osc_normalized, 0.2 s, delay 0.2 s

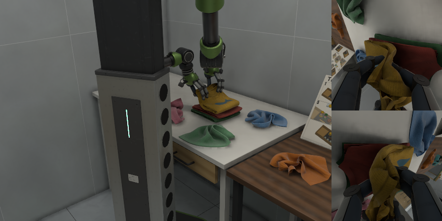R 507 -114 884, -44 -44 -78, -18 -81 56, 4, tips 0 -9 144, 12 13 147, -12 11 146. L 403 -75 877, -14 -64 -76, 47 63 -62, 2, tips 0 7 142, 12 -12 145, -12 -13 146. Base. Camera -1097 -645 1479, 82 43 -38, 45 -89 -5

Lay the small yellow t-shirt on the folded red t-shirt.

[0.014, 0.024, -0.063, -0.028, 0.021, 0.004, 1.00, 0.000, 0.007, -0.007, 0.000, 0.000, 0.000, 0.000, 0.000, 0.000, 0.010, 0.019, -0.054, -0.021, 0.014, -0.003, 1.00, 0.000, 0.000, 0.000, 0.000, 0.000, 0.000, 0.000, 0.000, 0.000, 0.000, 0.000, 0.000]
